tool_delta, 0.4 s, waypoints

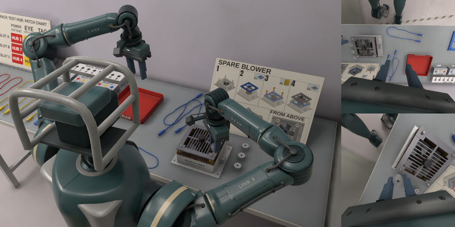R 97 815 741, 0 100 1, -30 -1 95, 26. L -159 614 918, 1 100 0, -78 1 62, 42. Base. Camera 968, -5 66 75, 100 7 0

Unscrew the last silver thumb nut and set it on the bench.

R447449544501500515492 L500500500 B500500500
